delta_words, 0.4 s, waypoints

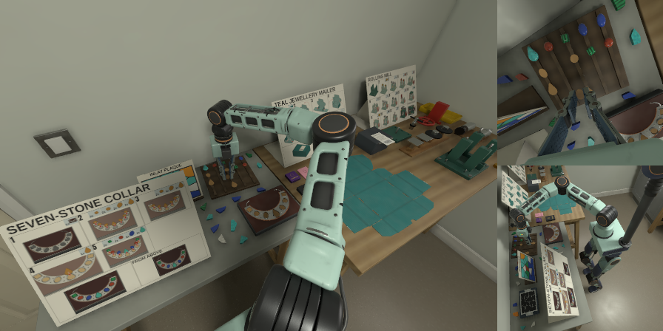R -86 625 617, 0 100 2, 97 -1 24, 17. Base. Head -29 43. Camera 1556, 0 68 73, 100 0 0

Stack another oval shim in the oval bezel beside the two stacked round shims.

R right 100 down 1 near 116 cw 8 close 1 B500500500
